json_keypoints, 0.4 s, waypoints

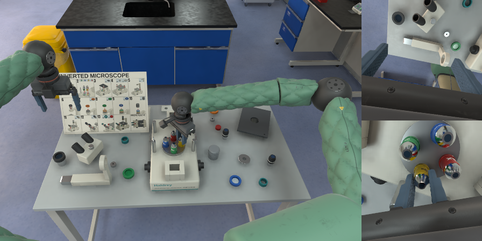R 689 149 119, 0 0 -100, 80 60 0, 24. L 670 585 338, 0 0 -100, 0 -100 0, 110. Camera -24 206 950, 71 -5 -71, -6 -100 2
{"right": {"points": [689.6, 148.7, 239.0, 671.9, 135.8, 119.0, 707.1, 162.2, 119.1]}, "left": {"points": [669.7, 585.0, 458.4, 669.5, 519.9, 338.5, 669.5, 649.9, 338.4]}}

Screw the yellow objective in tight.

{"right": {"points": [689.5, 148.3, 239.5, 671.2, 153.3, 119.5, 707.8, 143.6, 119.5]}, "left": {"points": [669.3, 585.2, 458.5, 669.3, 520.2, 338.5, 669.2, 650.2, 338.4]}}
